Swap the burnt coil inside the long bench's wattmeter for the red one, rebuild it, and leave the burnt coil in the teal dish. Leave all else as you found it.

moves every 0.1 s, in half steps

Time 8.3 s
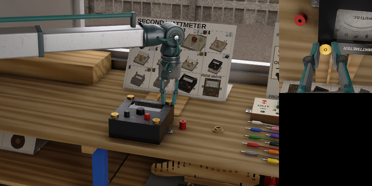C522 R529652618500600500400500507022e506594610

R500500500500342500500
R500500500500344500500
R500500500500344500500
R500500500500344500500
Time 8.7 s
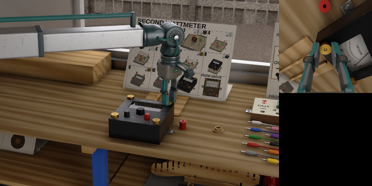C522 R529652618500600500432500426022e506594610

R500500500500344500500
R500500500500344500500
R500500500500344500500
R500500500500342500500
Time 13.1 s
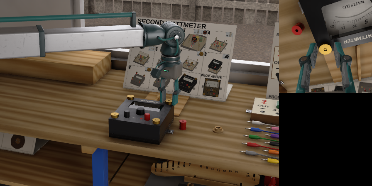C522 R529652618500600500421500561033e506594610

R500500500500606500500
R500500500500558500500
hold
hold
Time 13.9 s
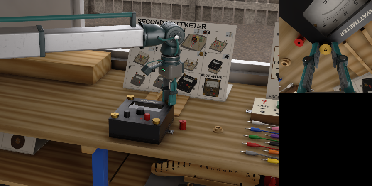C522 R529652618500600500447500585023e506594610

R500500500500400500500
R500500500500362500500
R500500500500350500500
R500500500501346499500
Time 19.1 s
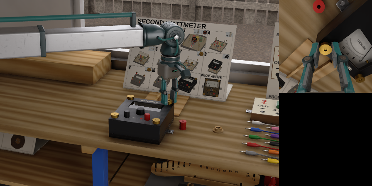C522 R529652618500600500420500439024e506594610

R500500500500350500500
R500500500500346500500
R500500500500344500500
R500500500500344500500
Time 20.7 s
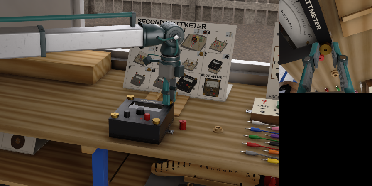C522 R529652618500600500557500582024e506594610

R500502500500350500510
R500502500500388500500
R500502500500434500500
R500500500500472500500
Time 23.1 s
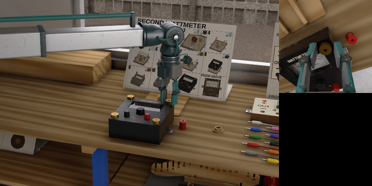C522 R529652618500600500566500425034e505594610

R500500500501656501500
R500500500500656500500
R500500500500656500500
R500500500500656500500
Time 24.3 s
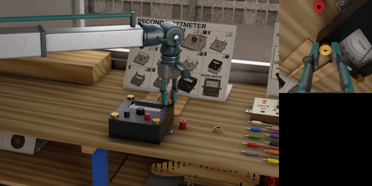C522 R529652618500600500420500440023e506594610

R500500500500350500500
R500500500500344500500
R500500500500344500500
R500500500500344500500
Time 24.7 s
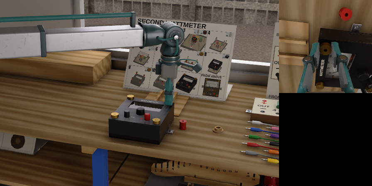C522 R529652618500600500496500400023e506594610

R500500500500344500500
R500500500500342500500
R500500500500342500500
R500500500500344500500
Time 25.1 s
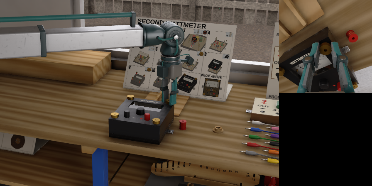C522 R529652618500600500576500435023e506594610

R500500500500344500500
R500502500500344500500
R500502500500344500500
R500502500500344500500
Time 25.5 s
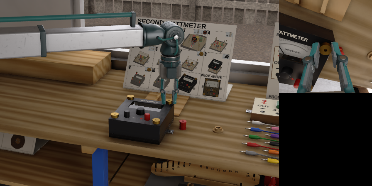C522 R529652618500600500598500518023e506594610

R500502500500344500500
R500502500500342500500
R500502500500342500500
R500502500500342500500
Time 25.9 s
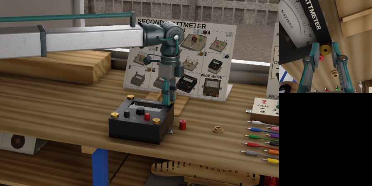C522 R529651618500600500547500588023e506594610

R500500500500352500500
R500496500500390500500
R500494500500434500500
R500492500
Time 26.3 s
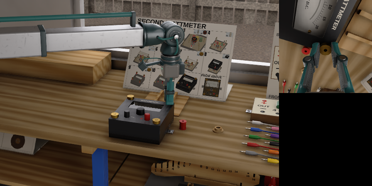C522 R529651618500600500489500599022e506594610

hold
hold
hold
R500484500500540500500
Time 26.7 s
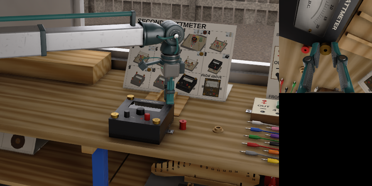C522 R529651618500600500487500599022e506593610

R497468503500580500500
R483454514500612500500
R463452530500622500500
R434466553500624500500
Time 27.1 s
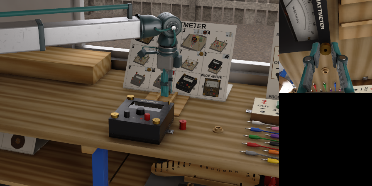C522 R526644621500600500546500589022e503588612

R410484570500624500500
R395504584500624500500
R389520587499624501500
R392540587499624501500
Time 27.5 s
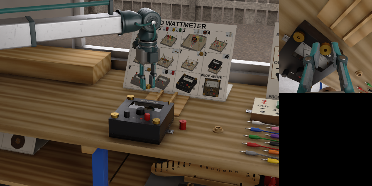C522 R509644634500600500593500537022e488587623

R398558582500626500500
R414580569500626500500
R431596552500626500500
R457596533500624500500
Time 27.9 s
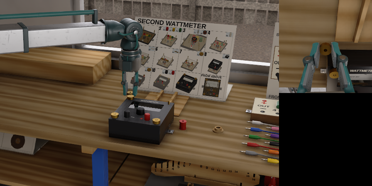C522 R496655644500600499597500475022e473597634

R476588518500618500500
R490564507500586500500
R497544503500548500511
R499522501
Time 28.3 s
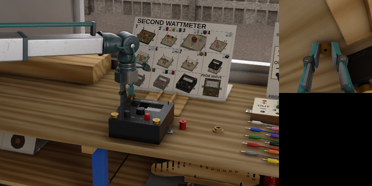C522 R493668647500600499569500428026e471608636

R500510500
hold
hold
hold
R500490500501546499500
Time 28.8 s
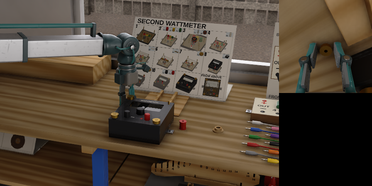C522 R493669647500600499569500428033e471610636

R500480500501592499500
R501468499501628499500
R501458496500638500500
R502448493500642500500
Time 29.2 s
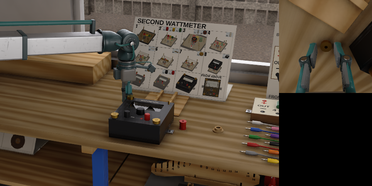C522 R493665646500600500516500401033e471606635

R502440487500644500500
R503436477500644500500
R506436466500644500500
R509442455500644500500
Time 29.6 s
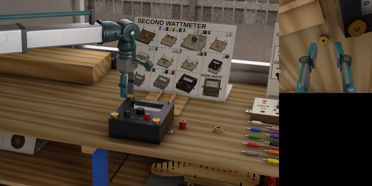C522 R493654643500600500439500421033e471597632

R511450445500644500500
R511466442500644500500
R512476444500644500500
R511488448500644500500
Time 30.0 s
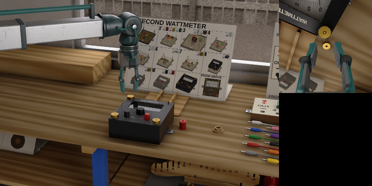C522 R495647634500600500400500492033e473591624

R508496456500642500500
R505512470500642500500
R502526484499636499500
R501530496499598499500
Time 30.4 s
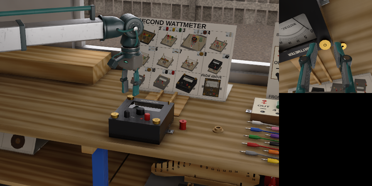C522 R496648628500600500425500567033e473591619

R500526500500554500500
hold
hold
hold
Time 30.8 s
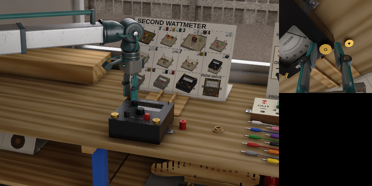C522 R496652628500600500443500582033e473594618

hold
R500500500500500500480
hold
hold
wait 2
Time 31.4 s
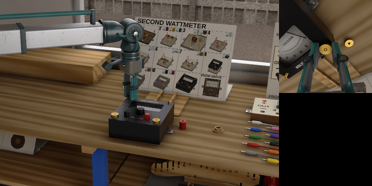C522 R496652628500600500443500582024e473594618

hold
hold
hold
R500500500500472500500
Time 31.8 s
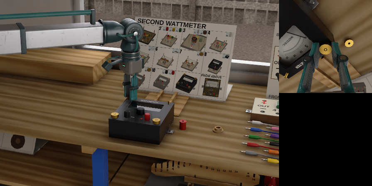C522 R496652628500600500443500582024e473594618

R500500500500426500500
R500500500500380500500
R500500500500356500500
R500500500500346500500
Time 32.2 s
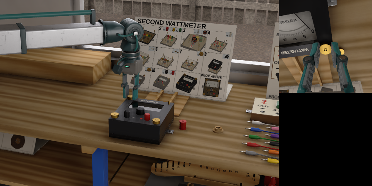C522 R496652628500600500405500532022e473594619

R500500500500344500500
R500500500500342500500
R500500500500344500500
R500500500500344500500
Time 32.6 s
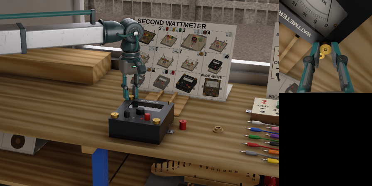C522 R497652628500600500416500445022e473594619

R500500500500344500500
R500500500500342500500
R499500501500342500500
R499500501500344500500
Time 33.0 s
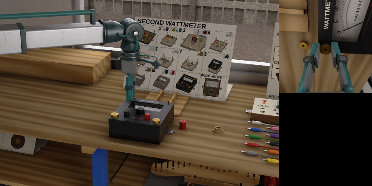C522 R497652628500600500491500400022e473594619

R500502500500344500500
R500502500500344500500
R499502499500344500500
R499502499500344500500
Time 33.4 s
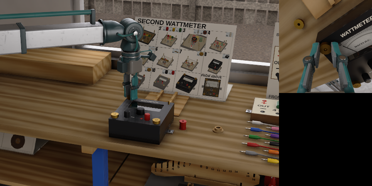C522 R497652628500600500563500423022e473594619

R499502499499344501500
R499502499499342501500
R500502500499342501500
R500502500499344501500
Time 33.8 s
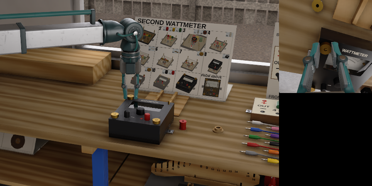C522 R496651628500600500599500513022e473594619

R500502500500344500500
R500502500500344500500
R501502499500344500500
R501502499500344500500
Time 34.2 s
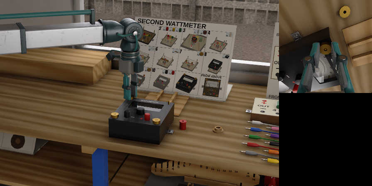C522 R496651628500600500552500585022e473594619

R501502499499344501500
R501502499499368501511
R500502500499412501500
R500502500500482500500
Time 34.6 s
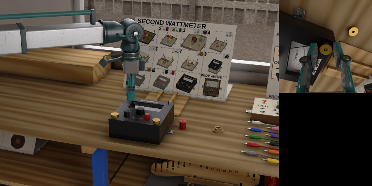C522 R496652628500600500486500599034e473594619

R500500500500556500500
R500500500500614500500
R500500500500644500500
R500500500500654500500
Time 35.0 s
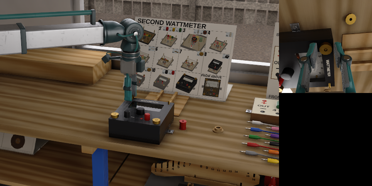C522 R496652628500600500545500589033e474594619

R500500500500656500500
R500500500500656500500
R500500500500656500500
R500500500499656499500
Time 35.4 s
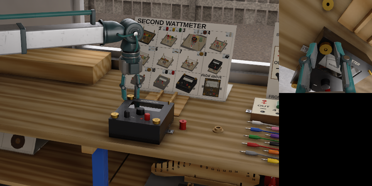C522 R496652628500600500598500521033e473594619

R500500500499656499500
R501500501500656500500
R500500500500656500500
R500500500500656500500
